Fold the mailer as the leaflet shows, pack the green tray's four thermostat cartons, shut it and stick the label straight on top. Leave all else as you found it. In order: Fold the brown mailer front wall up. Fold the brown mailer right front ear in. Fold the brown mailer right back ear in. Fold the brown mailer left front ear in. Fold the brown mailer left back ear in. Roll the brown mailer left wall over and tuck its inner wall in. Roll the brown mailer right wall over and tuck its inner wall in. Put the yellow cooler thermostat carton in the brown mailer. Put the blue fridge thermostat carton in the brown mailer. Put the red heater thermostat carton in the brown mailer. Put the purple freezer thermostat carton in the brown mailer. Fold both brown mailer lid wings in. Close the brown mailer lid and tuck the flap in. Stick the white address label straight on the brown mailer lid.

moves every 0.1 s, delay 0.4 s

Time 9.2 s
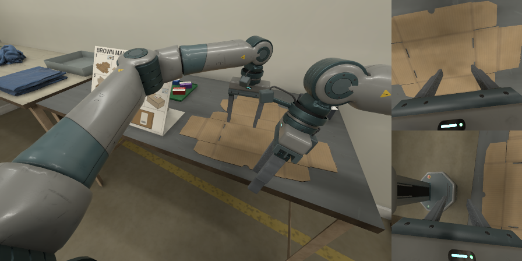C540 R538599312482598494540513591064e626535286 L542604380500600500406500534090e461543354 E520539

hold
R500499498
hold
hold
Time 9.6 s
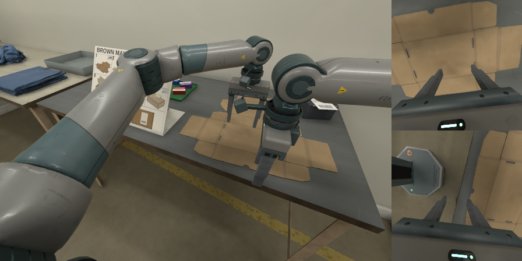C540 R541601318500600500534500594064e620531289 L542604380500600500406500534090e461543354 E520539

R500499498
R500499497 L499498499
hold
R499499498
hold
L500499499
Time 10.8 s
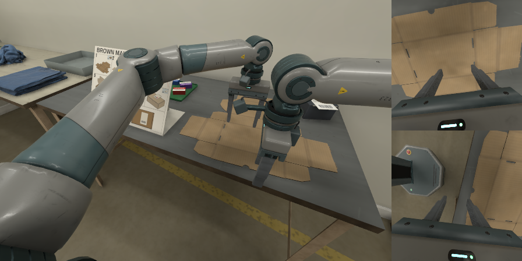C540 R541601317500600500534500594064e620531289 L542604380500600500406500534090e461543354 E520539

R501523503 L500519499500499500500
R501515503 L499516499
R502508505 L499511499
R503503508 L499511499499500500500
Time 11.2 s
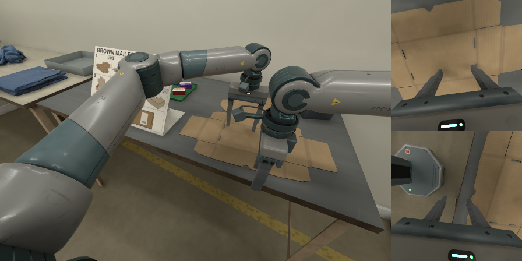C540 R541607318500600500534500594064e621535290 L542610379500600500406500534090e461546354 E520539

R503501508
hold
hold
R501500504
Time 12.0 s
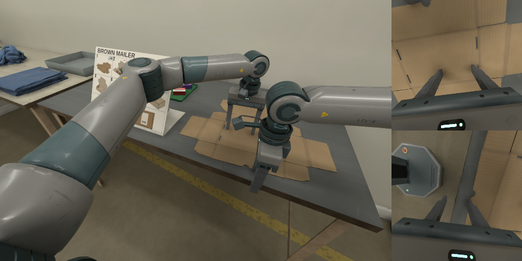C540 R542614321499600499533501594062e622540292 L543613380500600500406500534090e461549356 E520539

R503474509
R505471513
R507469519
R509470526503500499500
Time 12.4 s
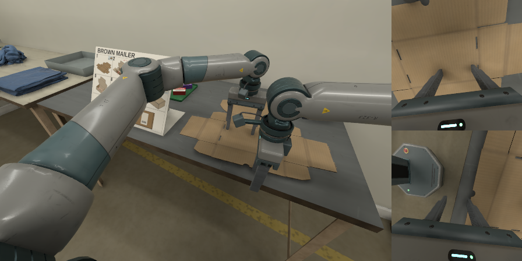C540 R542611321499600499533502594062e622538292 L543613380500600500406500534090e461549356 E520539

R511475533506500498500
R513483538510500497500
R515494543514500495500e497491499
R516505544517500494500
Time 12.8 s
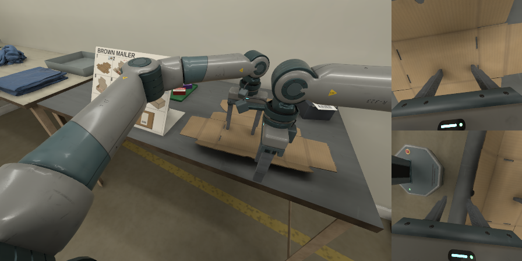C540 R544603324499600498533502594062e621535291 L543613381500600500406500534089e462549356 E520539

R515515543519500493500
R514520539519500493500
R512527533517500494500
R509530526514500495500
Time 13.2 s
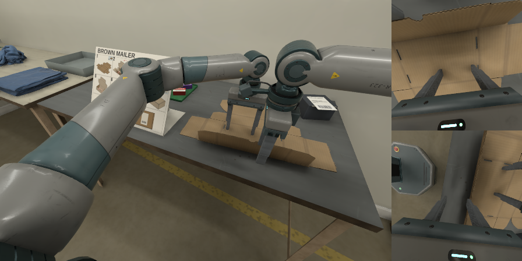C540 R548598335503600508533491594063e621531290 L543613381500600500406500534089e462549356 E520539

R506530518510500497500
R504526512506500498500
R502520506503500499500
hold
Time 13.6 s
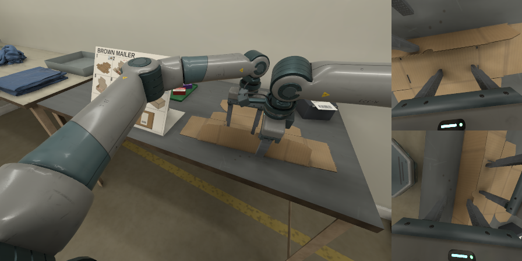C540 R552604347510595528532470590064e621532291 L543613380500600500406500534089e462549355 E520539

hold
hold
hold
hold
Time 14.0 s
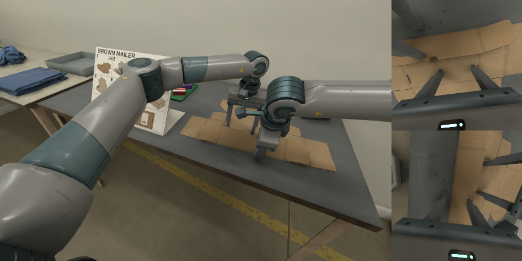C540 R553609352513592538531460586064e621536292 L543613381500600501406500534089e462549356 E520539

R498497490494500502500
R497486479492500503500
R498479464490500504500
R502479454490500504500e515484482
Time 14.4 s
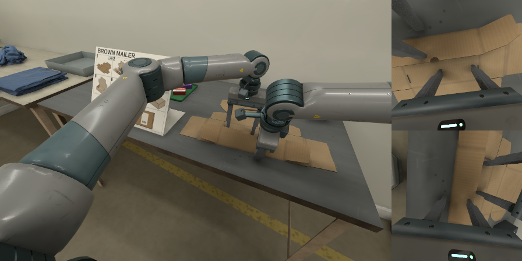C540 R553609352514591539531459586064e621537292 L543613381500600500406500534089e462549356 E520539

R511488447492500503500
R520498446494500502500
R533508451
R545512460
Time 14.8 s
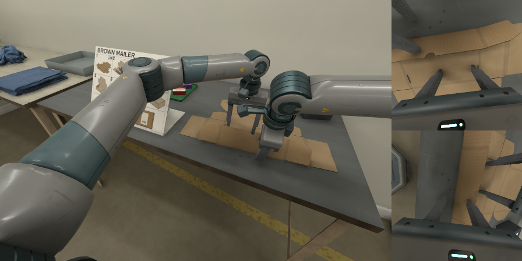C540 R553605345511594533531466588064e622534290 L543613380500600500406500534089e462548355 E520539

R554512470
R557509479e541513449
R548503496
R535496514
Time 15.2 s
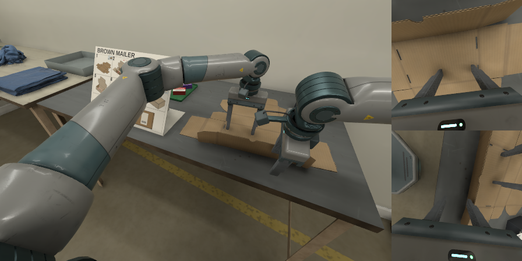C540 R560605329509596527532471590064e630532282 L543613380500600500406500534089e461549355 E520539

R520491529
R509489536
R496490538
R485490537
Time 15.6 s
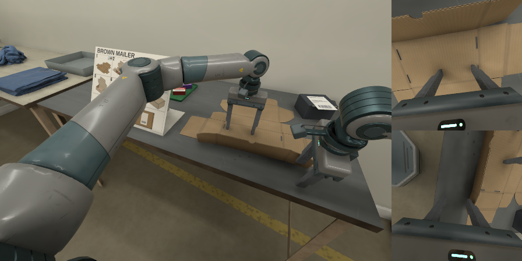C540 R577607323509596527532472590064e644537266 L542613380500600500406500534089e461549356 E520539

R474493532
R466495525e473493533
R460499515e472494532
R457502507e473494529
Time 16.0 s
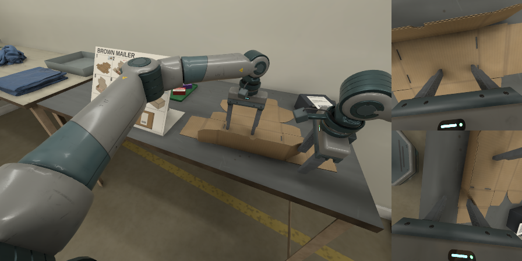C540 R579604334509596526532473591063e643537267 L542613380500600500406500534089e461549355 E520539

R461503502
R468503501500500500476
R479501504
R488499506
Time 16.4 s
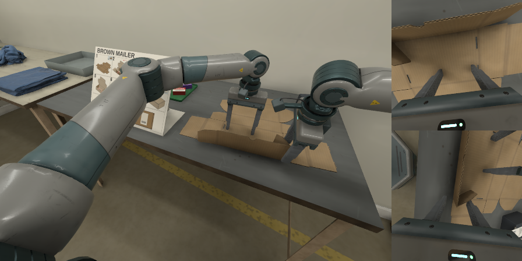C540 R569603342509596526532472591064e635535277 L542613380500600500406500534089e461549355 E520539

R495499506
hold
hold
R500500500500500500473
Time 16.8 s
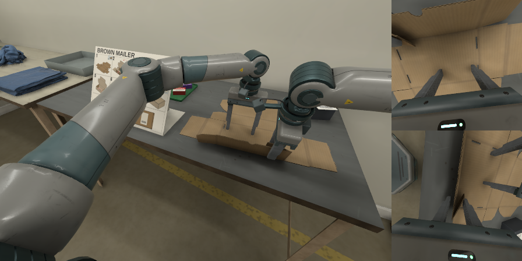C540 R560604342510596526532472590040e628533284 L543613380500600500406500534089e461548355 E520539

hold
R500500500
hold
hold
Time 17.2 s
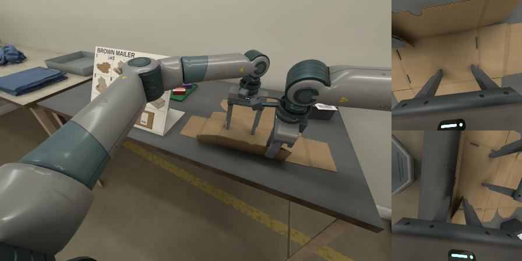C540 R559603344509596526532472590037e626533286 L543613380500600500406500534089e461548355 E520539

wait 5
R500501501
R500501502
hold
hold
hold
R501498500
R503495501500500500517
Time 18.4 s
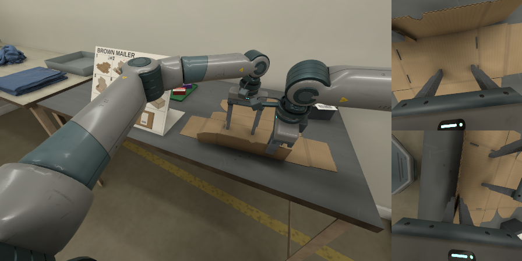C540 R559604344509596526532472590013e626533286 L543613380500600500406500534089e461548355 E520539

R507491501
R512487501500500500523
R516483498
R519479495500500500508
R518473492
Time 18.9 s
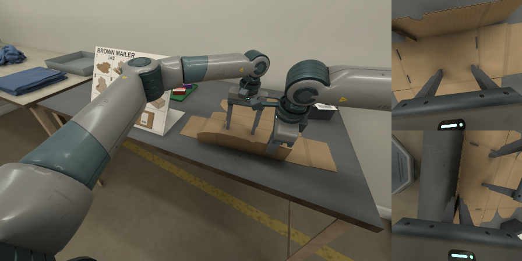C540 R559603344509596526532472591025e626533286 L543613380500600500406500534089e461548355 E520539

R516469492500502501500
R524472505499511502500
R534478521498522504460e503492493
R544486533497533506460
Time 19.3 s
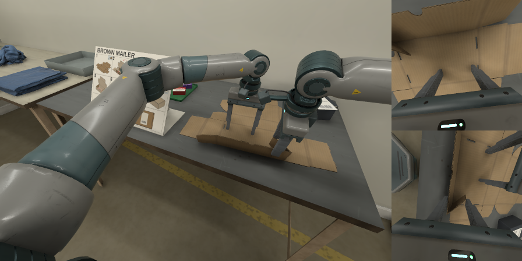C540 R564599344509596526532473590056e629531282 L543613380500600500406500534089e461548355 E520539

R548492536496541507460
R549499536496545508483
R549505535496547508500
R548511535496547508500
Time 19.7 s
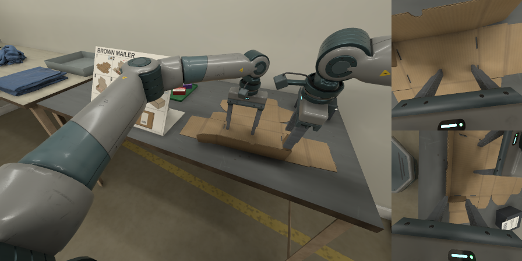C540 R571590345510596525541474587047e632528278 L543613380500600500406500534089e461549355 E520539

R546515535496547508500
R544520536496547507500
R540526536497547507500
R535533535497547507500
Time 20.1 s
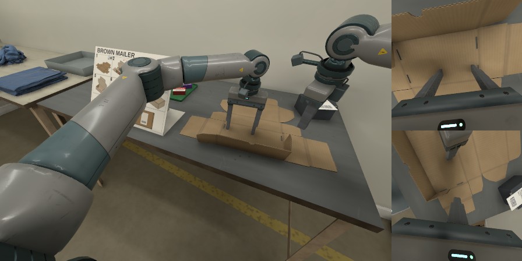C540 R586588356510598515578483560000e631529279 L543613380500600500406500534089e461548355 E520539

R530539531497545507500
R521540523498535505500
R512537514499523503500
R503532507500512501500
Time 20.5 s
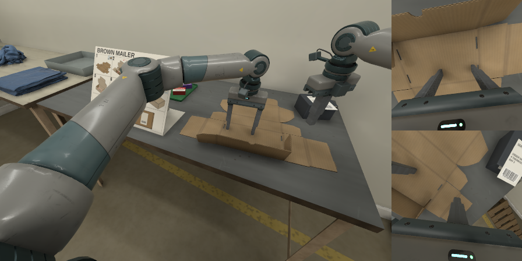C540 R601594368506600505599493513000e627534285 L543613380500600500406500534089e461548355 E520539

R499527504
R497521502
R496515502
R493509502
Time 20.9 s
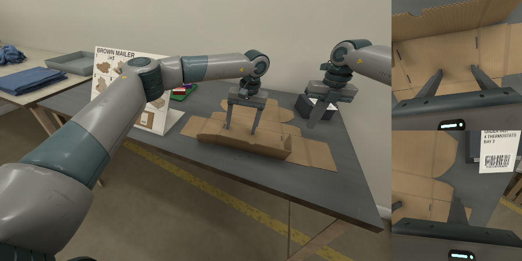C540 R609606376500600500596500471000e622542292 L542613380500600500406500534089e461548355 E520539

R491504503
R490502503
hold
hold
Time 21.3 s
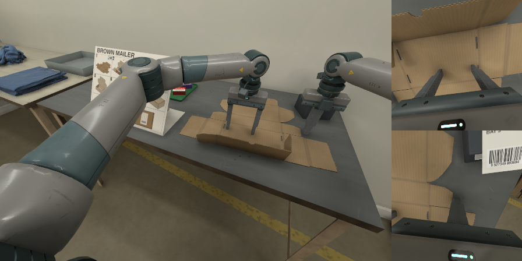C540 R608614377500600500594500466000e622546293 L542613380500600500406500534089e461548355 E520539

hold
R495498501
R494493501e495493504
R493486502e494490503
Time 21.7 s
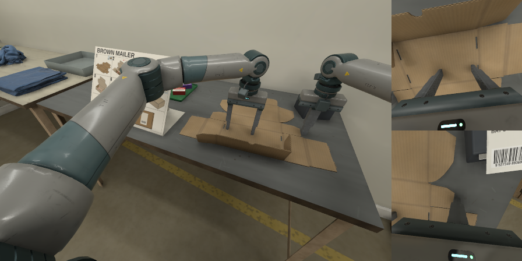C540 R607614377501600500594499466000e621546294 L542613380500600500406500534089e461549355 E520539

R491479502e493489504
R488475504e490489506
R485473505
R479472507
R473473509
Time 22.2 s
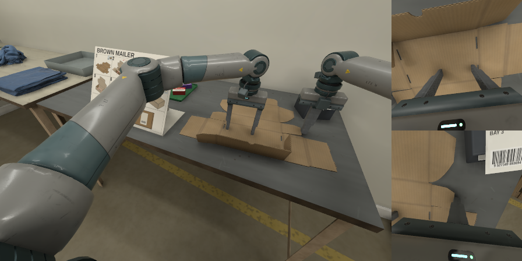C540 R607612377501600500594499466000e620544293 L542613380500600500406500534089e461548355 E520539

R466477511502499505500
R461483513503499509500
R459494514505499514500
R460499515506500517500
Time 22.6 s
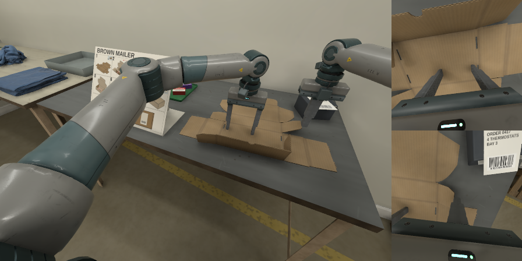C540 R604603379501600500594499466000e618540295 L542613380500600500406500534089e461549355 E520539

R461506514506500517500
R463512514505500515500
R465518512504500510500
R468523511
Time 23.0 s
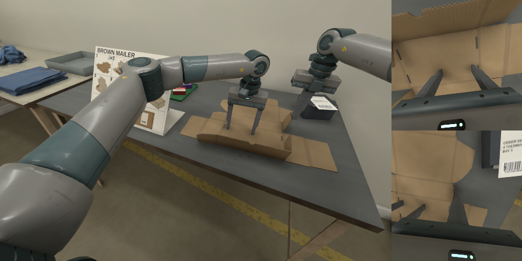C540 R592598382491600503594509467000e614538297 L543613380500600500406500534089e461548355 E520539

R471525510
R474525509
R481521506
R488516504
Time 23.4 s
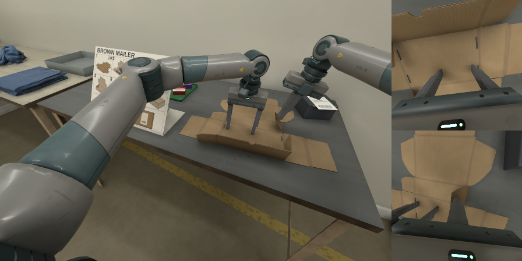C540 R581602387476597508591525468000e614544298 L543613380500600500406500534089e461548355 E520539

R495509502
hold
R499503500
hold
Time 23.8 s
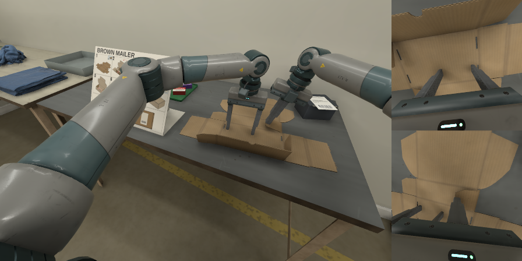C540 R573610389475597509591526468000e611548301 L543613380500600500406500534089e461548355 E520539

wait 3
R508491497
R517480493
R529470489
R536468486
R539474485
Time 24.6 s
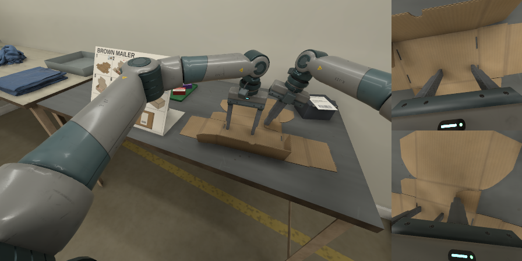C540 R572611390476597509591526468000e610549301 L543613380500600500406500534089e461548355 E520539

R538480484500497500500 L498507498
R522474485502487498500 L495486497500499500500
R503465485505473497500 L491463495500496499474
R483461481509460495500 L484445492501486496500
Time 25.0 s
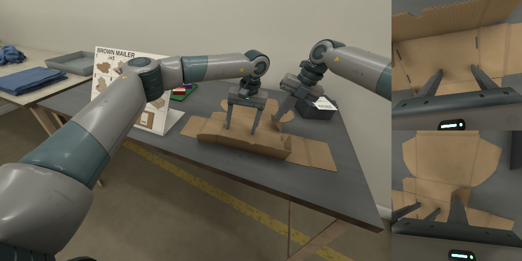C540 R581602386475597509591526468000e614545298 L543613380500600500406500534089e461548355 E520539

R473463476511452494500 L478438489503475493500
R468474470512448494500 L471446484504466491500e453470499
R467483469512446494500 L467455481504462491500
R466492467511445494500 L463463477504461490500
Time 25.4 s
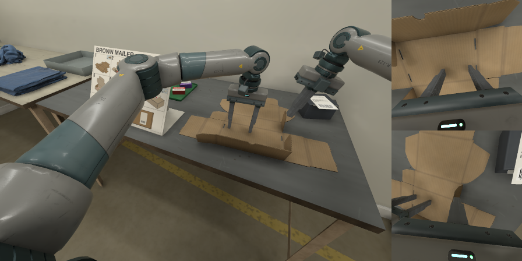C540 R587594381475597508595526484000e619541292 L541608378500600500405500532063e459546354 E520539

R466498466511445494500 L460469472504460490500
R469510467511446494500e509507494 L458477468504460490500
R474522470511448495500 L458483464503460490500
R483542477508459496500 L459491461503461490500
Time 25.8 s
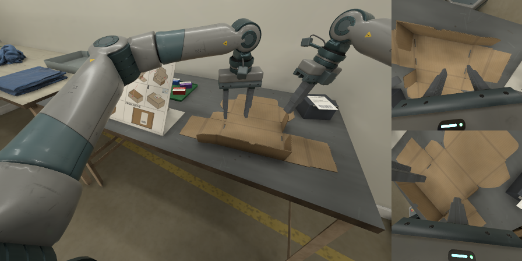C540 R578586373478597508589517542000e622537290 L532591374508599507400509496063e446536354 E520539

R490556484506472498540 L460496458503461490500e458488488
R497559490503485499540 L461503457503461491500
R499551495501493500540 L463509457504461491500
R499538497500498500540 L465519459503461491500
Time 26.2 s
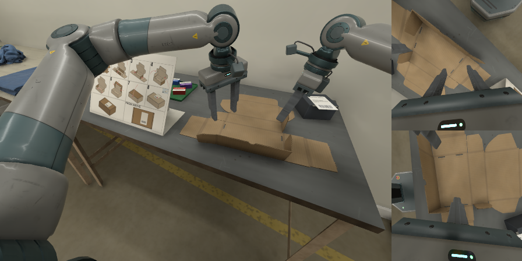C540 R569589363480598507550504586000e626538287 L520583364515597517413521455063e428530352 E520539

R500529499500500500537 L468529464503464491500
R500523499 L477547479502474494500
R500520500 L488560494501485497500e501532510
R500514499 L498560506e505535511
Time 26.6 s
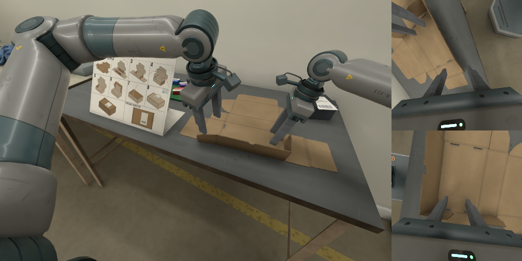C540 R567608360480598507533500594080e630550286 L506585349515594530447533422063e413526347 E520539

L502548512
L504526521
L506506529
L511491533
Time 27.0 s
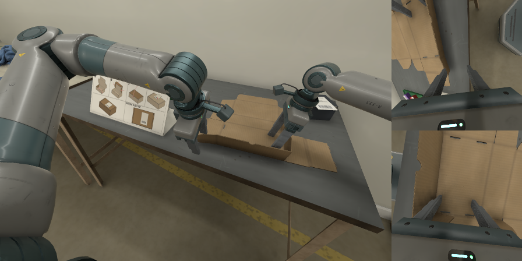C540 R567613360480598507533500594092e630553286 L501599345513593535468538413063e412531348 E520539

L518486531
L527486525
L535487517
L540490507e538491507
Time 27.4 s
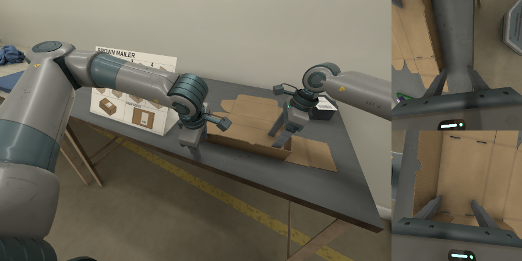C540 R568613360480598507533500594092e630553287 L502608352512593535469537413063e413538351 E520539

L542494497e542493507
L540499486e544492505
L537503478e542497505
L531504477e537497503
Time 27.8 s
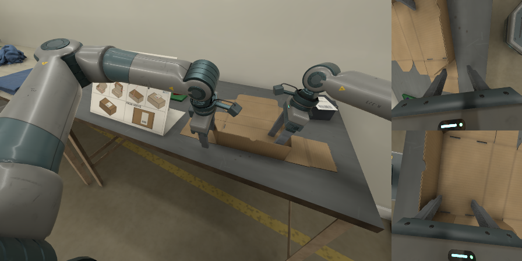C540 R568613360481598507534500594092e630553287 L510604360512593534469536412063e417537352 E520539

L526503481500500499476
L519501490
L513499497500500500469
L507498501
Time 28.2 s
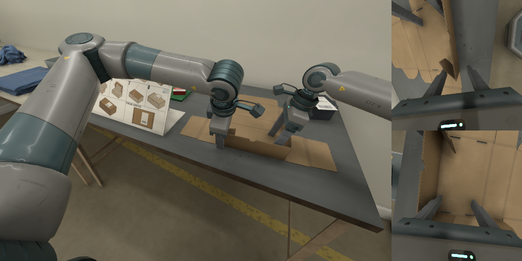C540 R568613360480598507534500594092e630553287 L524604355512593535469537413063e434535354 E520539

hold
hold
hold
hold
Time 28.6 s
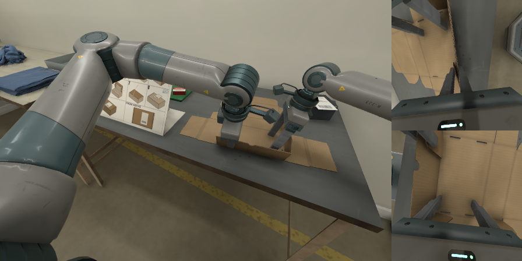C540 R568613360480598507534500594092e630553287 L528604353512593535469537412013e439534354 E520539

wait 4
L500498500
L499495501500500500517
L495491504
L491487507500500500521
L485483508
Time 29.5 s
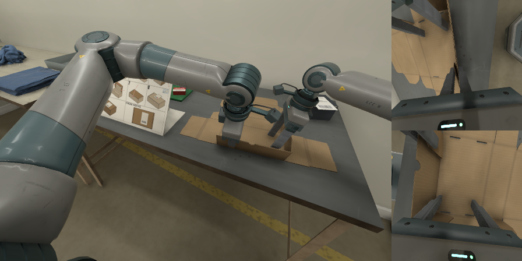C540 R568613360480598507533500594092e630553287 L529604353512593536469538413012e440534354 E520539

L482479508499500500508
L480474503
L482470502499502500500
L486472517499511502500
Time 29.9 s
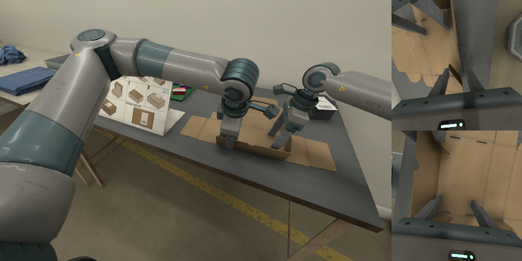C540 R567613360480598507533500594092e630553287 L527601354512593536469538413048e439533354 E520539

L491478537498521505460
L493486554497532508460
L493491559496539510460
L491497559495543511500
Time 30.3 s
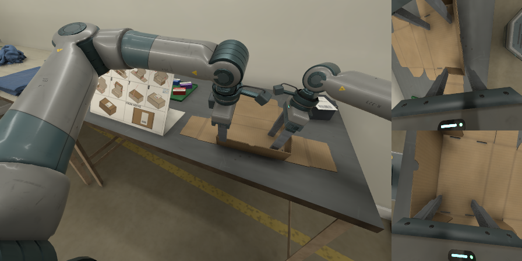C540 R568613360480598507533500594092e630553287 L521593356513593535468537413056e432529352 E520539

L489502558496545511500
L487508558496546511464e508514505
L487513558496547511500e517514506
L488519558496547511500e527513507
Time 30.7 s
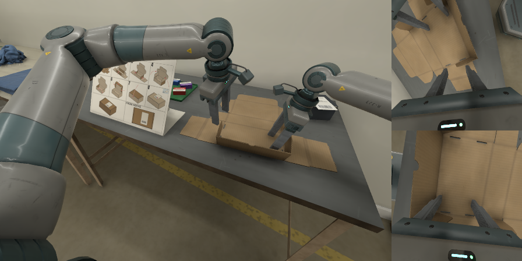C540 R568613360480598507533500594092e630553287 L519588371515596526438529428051e425531352 E520539

L489525557496547512500e538516508
L492532553496547512500
L493538547496547512500
L495541535497538510500
